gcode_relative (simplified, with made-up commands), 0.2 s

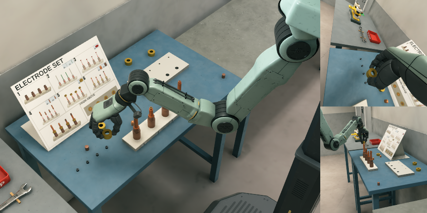R 551 367 145, 1 1 -100, 70 71 1, 27, tips 20 32 148, 31 79 150, 8 78 149, -14 51 67. Base. Camera -242 1038 1402, 42 -53 -74, -78 -63 0

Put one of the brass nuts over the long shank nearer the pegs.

G91 G1 X-10.9 Y-41.7 Z19.2 A0.0 B0.0 C0.0 S12.1
